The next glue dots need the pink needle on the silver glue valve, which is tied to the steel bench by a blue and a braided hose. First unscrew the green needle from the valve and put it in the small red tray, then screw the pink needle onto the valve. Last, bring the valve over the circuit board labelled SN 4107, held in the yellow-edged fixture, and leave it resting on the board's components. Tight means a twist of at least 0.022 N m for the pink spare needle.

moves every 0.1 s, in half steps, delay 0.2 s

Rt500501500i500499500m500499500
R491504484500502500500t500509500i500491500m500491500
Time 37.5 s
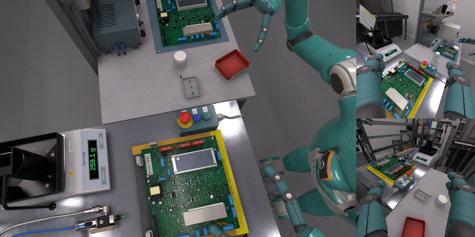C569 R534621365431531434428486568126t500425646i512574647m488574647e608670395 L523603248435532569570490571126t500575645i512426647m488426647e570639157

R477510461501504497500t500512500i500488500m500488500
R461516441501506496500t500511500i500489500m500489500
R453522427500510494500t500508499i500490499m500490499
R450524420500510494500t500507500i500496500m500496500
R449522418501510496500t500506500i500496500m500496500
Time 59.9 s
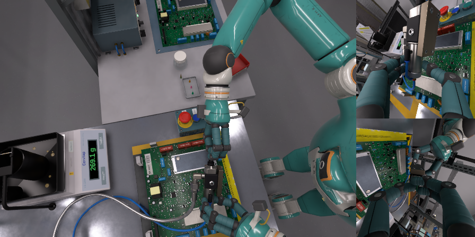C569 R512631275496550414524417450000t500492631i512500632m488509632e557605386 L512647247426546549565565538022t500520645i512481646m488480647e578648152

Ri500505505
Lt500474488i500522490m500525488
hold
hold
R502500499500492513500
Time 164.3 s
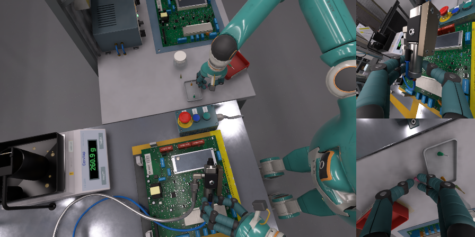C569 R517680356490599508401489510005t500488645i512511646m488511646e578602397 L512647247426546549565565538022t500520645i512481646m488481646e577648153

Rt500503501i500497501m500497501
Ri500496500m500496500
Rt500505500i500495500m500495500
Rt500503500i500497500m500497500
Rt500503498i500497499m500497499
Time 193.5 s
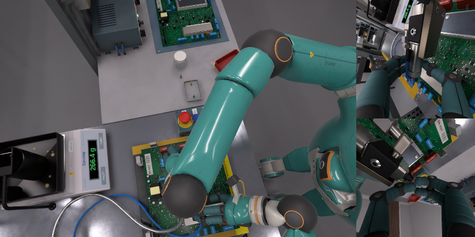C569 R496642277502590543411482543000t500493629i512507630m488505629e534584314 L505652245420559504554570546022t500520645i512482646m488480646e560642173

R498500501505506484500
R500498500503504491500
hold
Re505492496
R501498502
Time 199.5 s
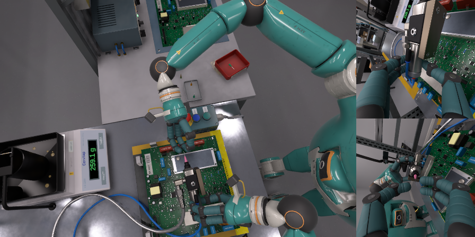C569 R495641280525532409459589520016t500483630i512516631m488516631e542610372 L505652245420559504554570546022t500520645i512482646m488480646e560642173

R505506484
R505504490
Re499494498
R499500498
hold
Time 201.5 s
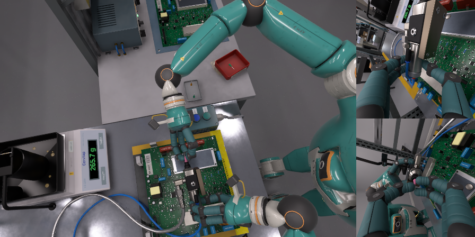C569 R496642275522530407459589520000t500491629i512508631m488504628e542610372 L505652245419559504554570546022t500520645i512482646m488480646e560643173

hold
R500500500499502498500t500509495i500489495
R502498499503506482500
R502498499509512463500
R502498499514518447500t500509494i500488494m500498499
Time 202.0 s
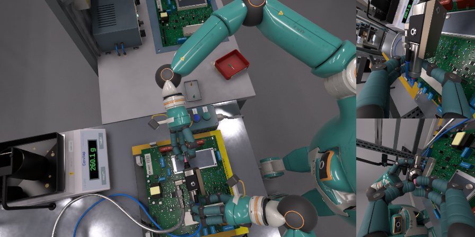C569 R496642275521530407460590520000t500491630i512509632m488501628e542610372 L505652245420559504554570546022t500520645i512482646m488480646e560643173

R501498497516522434500e500478494
R501496497518524427500 Li500517494m500526487
R499496498519524424500
R499498498521524423500
R499496498521524423500
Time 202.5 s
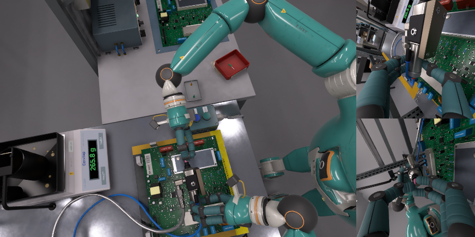C569 R497641275521530407521592534000t500491630i512509632m488501628e542606371 L505652245420559504554570546022t500520645i512482646m488480646e560642173

R499496498519524424500
R497498499519526424500e497480491
R497500499519526424500
R497498497520524426500
R497502499519522430500
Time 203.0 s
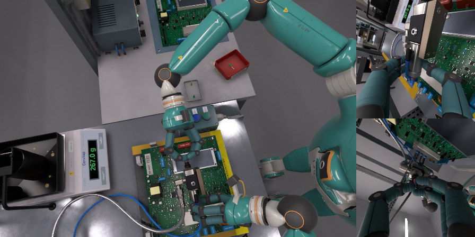C569 R496641275522530407578552535000t500491630i512509632m488501628e542602369 L505652245420559504554570546022t500520645i512482646m488480646e561642173

R497498499516520440500e498482488 Le497500503
R498500501510516454500
R500500500507510470500
R500500500505506484500
hold
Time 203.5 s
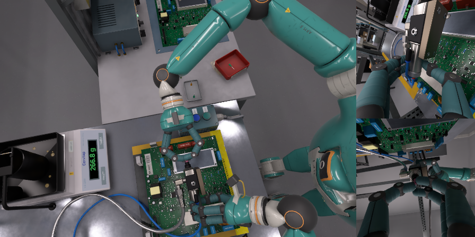C569 R495641274522529407598490520000t500491630i512509632m488501628e541598366 L505652245420559504554570546022t500520645i512482646m488480646e561642173

R500500500501500497500
hold
Ri500488492
hold
R500500500500502500500t500511493i500486491m500496498
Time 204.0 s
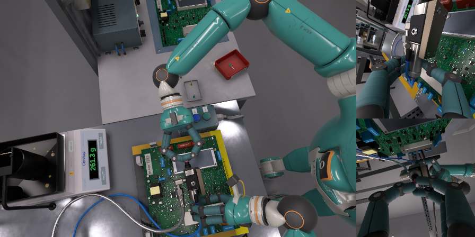C569 R495641274522530407597484518000t500491630i512509632m488501628e541597366 L505652245420559504554570546022t500520645i512482646m488480646e561642173

R500500500501502496500t500516488i500482488m500492495
R500500500501502491500t500517487i500481487m500492494
R500500500504506486500m500492494
R500498500506508479500i500480486
R500498500506508475500
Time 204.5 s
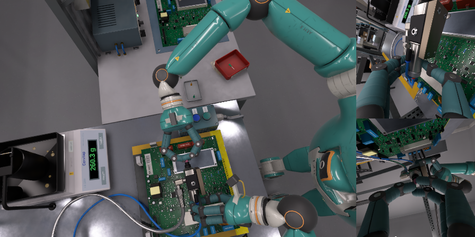C569 R495641274522530407597481517000t500492630i512509632m488500628e541597365 L505652245420559504554570546022t500520645i512482646m488480646e561642173

R500500500507508477500
R500500500505506484500
R500498500501502491500
hold
R500500500
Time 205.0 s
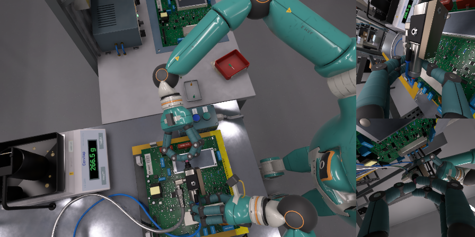C569 R495640274521530407592461509000t500492630i512509632m488500628e541596365 L505652245420559504554570546022t500520645i512482646m488480646e561642173

hold
hold
Rm500493501
Rm500502505
Rm500503505
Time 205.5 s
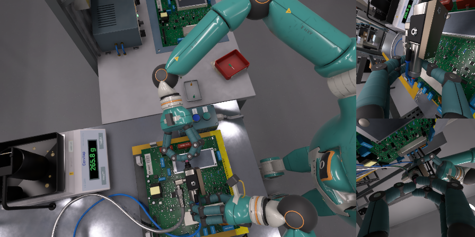C569 R495640274522530407592461509000t500492630i512509632m488500628e541596365 L505652245420559504554570546022t500520645i512482646m488480646e561642173

Rm500505506
Rm500504506
Rm500504505
Rm500504505
hold
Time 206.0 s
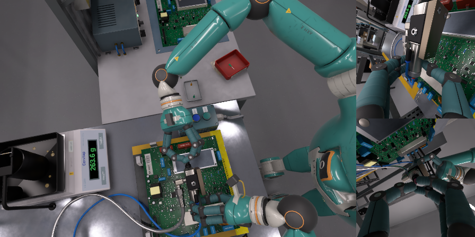C569 R495640274522530407592461509000t500492630i512509633m488504636e541596365 L505652245420559504554570546022t500520645i512482646m488480646e561642173

hold
R500500500504504488500
R500500500506510475500
R498500501508512468500e500490494
R498500501508510468500
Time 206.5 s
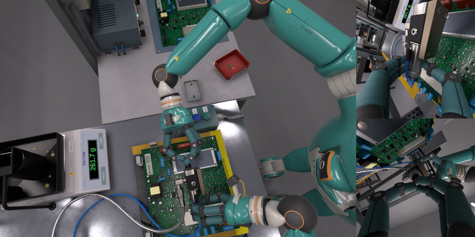C569 R495640274522530407589455506000t500492630i512509633m488507640e541596364 L505652245420559504554570546022t500520645i512482646m488480646e561642173

R499500498507510470500
R500500500506510475500
R500500500505506484500
R500500500502502493500
hold
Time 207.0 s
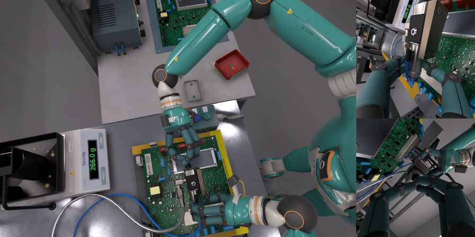C569 R494640274521530407574433495000t500493630i512509633m488507640e541594363 L505652245420559504554570546022t500520645i512482646m488480646e561642173

hold
R500500500503504491500
R500500500504506482500
R500500500505508477500
R500500500506508475500
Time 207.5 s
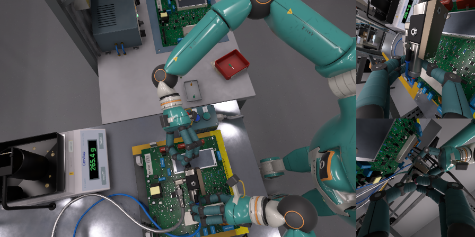C569 R494641274521530407570429493000t500493630i512509633m488507640e541594363 L505652245420559504554570546022t500520645i512482646m488480646e561642173

R500500500506506479500e502506506
R500500500503506484500
R501502502503504491500
hold
hold
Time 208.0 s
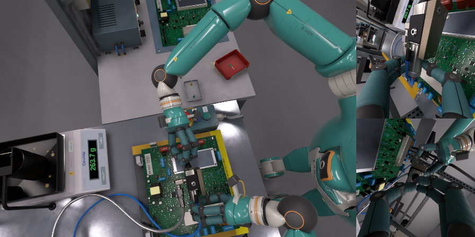C569 R494641274521529407553417486000t500493630i512509633m488507640e540595363 L505652245420559504554570546022t500520645i512482646m488480646e561642173

R500500500502502493500
R498500501504504486500
R500500500503506484500
R500500500503506484500m500505505
hold
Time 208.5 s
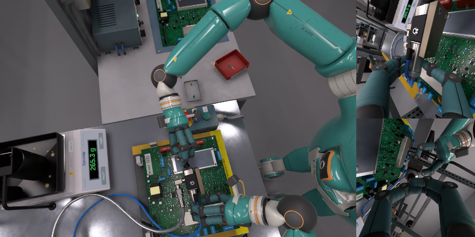C569 R494641274522530407548414483000t500503623i512499626m488507640e540594362 L505653245420559504554570546022t500521645i512482646m488480646e561642173

R500500500501502496500m500505505
R500502500501500497500m500503503
Rm500502501
hold
hold
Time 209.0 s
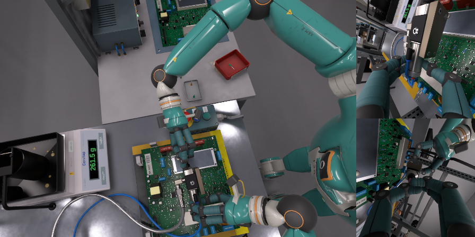C569 R494641274522530407540411481000t500503622i512499625m488514647e540594362 L505652245420559504554570546022t500521645i512482646m488480646e561642173

Rt500482507i500517505m500504487
Rt500480507i500518505
Ri500518505m500504489
Rt500489504m500501494
R502498499t500496501i500504501
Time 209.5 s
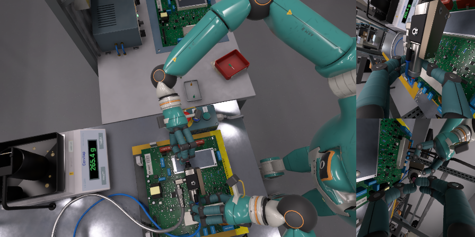C569 R494641274522530407541411481006t500489628i512510629m488516635e540594362 L505652245420559504554570546022t500521645i512482646m488480646e561642173

hold
Ri500499500
hold
hold
hold
